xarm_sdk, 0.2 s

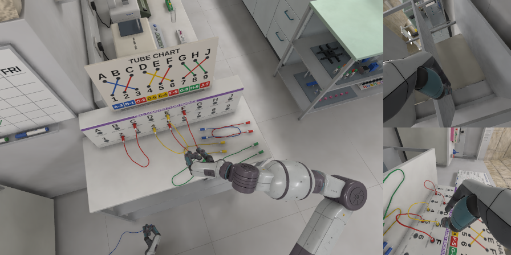R 732 -59 1105, 87 4 -50, -2 100 5, 8, tips 21 38 153, 23 78 155, 9 55 92. L 569 308 409, 90 39 -22, -41 91 -6, 0, tips 21 -49 153, 25 -67 155, 9 -55 93. Base. Camera 427 47 2002, 42 -13 -90, -29 -96 0
right.set_servo_cartesian([731.6, -59.2, 1105.0, 174.5, 60.1, 176.2])
right.set_gripper_position(55)
right.move_thumb(21.0, 38.4, 153.1)
right.move_index(23.4, 78.1, 154.8)
right.move_middle(9.0, 54.9, 92.3)
left.set_servo_cartesian([568.8, 307.9, 409.3, -164.8, 77.1, -141.0])
left.set_gripper_position(0)
left.move_thumb(21.4, -49.1, 153.4)
left.move_index(24.7, -66.9, 155.2)
left.move_middle(8.6, -54.5, 93.1)
base.move(0.0, 0.0, 0.0)

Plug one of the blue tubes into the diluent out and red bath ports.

right.set_servo_cartesian([733.3, -59.0, 1103.6, 174.6, 60.0, 176.3])
right.move_thumb(21.0, 38.5, 153.1)
right.move_index(23.3, 78.3, 154.8)
right.move_middle(9.0, 54.9, 92.4)
left.set_servo_cartesian([566.3, 306.9, 399.1, -171.1, 70.5, -148.7])
left.move_thumb(21.4, -43.6, 152.9)
left.move_index(24.2, -72.5, 154.8)
left.move_middle(8.6, -54.5, 93.2)
base.move(-0.3, 0.0, 0.0)
